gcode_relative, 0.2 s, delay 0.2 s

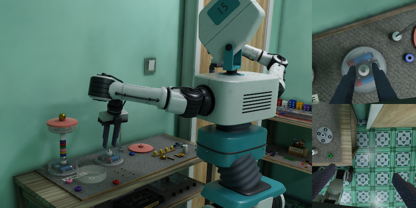R 420 -320 317, 0 0 -100, 0 -100 0, 128. L 496 314 91, 25 0 -97, 0 -100 0, 36. Base. Camera -855 1060 621, 78 -58 -21, -59 -81 3

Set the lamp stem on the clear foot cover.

T2 G91 G1 X11.5 Y-16.1 Z44.9 A0.0 B3.4 C2.3 S35.8
